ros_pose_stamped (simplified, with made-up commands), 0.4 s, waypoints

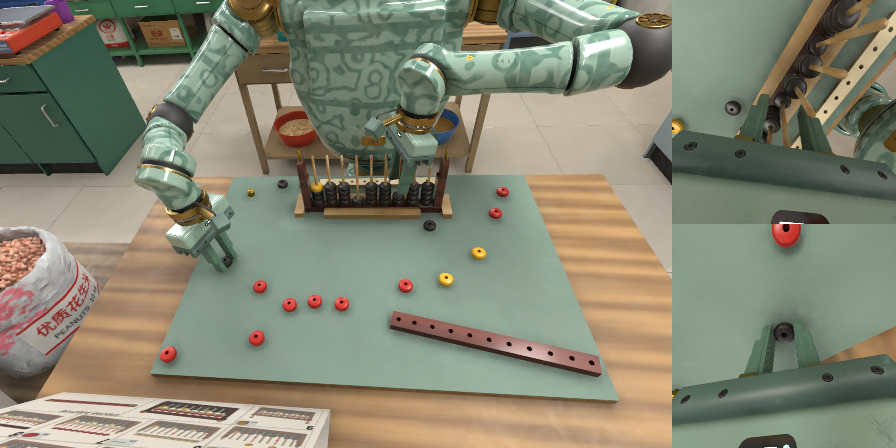R 498 -279 31, 5 15 -99, 94 -34 -1, 24. L 343 52 92, 5 -16 -98, -94 -34 0, 36. Base. Camera 902 6 563, -68 -11 -73, -8 99 -8
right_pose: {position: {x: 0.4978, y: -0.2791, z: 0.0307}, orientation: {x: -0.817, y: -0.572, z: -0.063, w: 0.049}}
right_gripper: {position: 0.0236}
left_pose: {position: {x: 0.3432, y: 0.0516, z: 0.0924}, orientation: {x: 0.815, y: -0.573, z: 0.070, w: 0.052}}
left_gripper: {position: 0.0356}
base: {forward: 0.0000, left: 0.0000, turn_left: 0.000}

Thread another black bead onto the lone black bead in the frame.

right_pose: {position: {x: 0.4855, y: -0.2578, z: 0.0622}, orientation: {x: -0.817, y: -0.571, z: -0.063, w: 0.049}}
right_gripper: {position: 0.0000}
left_pose: {position: {x: 0.3439, y: 0.0523, z: 0.1343}, orientation: {x: 0.815, y: -0.573, z: 0.070, w: 0.052}}
base: {forward: 0.0001, left: -0.0001, turn_left: 0.000}
